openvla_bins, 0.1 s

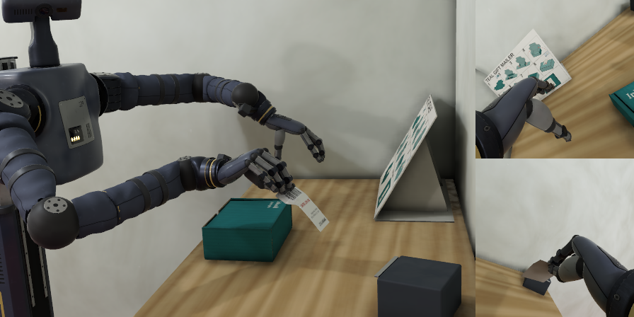R 98 55 1258, 79 56 -24, 40 -78 -48, 0, tips 15 39 124, 22 48 125, 4 52 125, -12 46 120, -27 48 109. L 159 7 1664, 23 96 16, -94 18 30, 96, tips 15 12 123, 21 -104 125, 4 -106 125, -13 -107 122, -28 -104 102. Base. Camera 510, -6 -98 -21

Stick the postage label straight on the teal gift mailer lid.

116 125 141 129 126 127 0 128 128 128 128 128 128 128 128 128 128 128 128 128 128 128 128 128 128 128 128 128 255 128 128 128 128 128 128 128 128 128 128 128 128 128 128 128 128 128 128
